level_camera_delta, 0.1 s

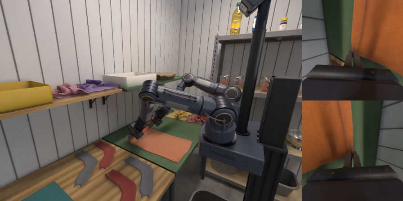R -6 548 1157, -51 79 35, -64 -62 45, 5. L -152 549 949, -50 79 36, 64 62 -45, 5. Base. Camera 585, 0 27 96, 100 -1 0

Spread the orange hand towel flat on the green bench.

R495509504500500500501 L495509504500500500502 B500500500
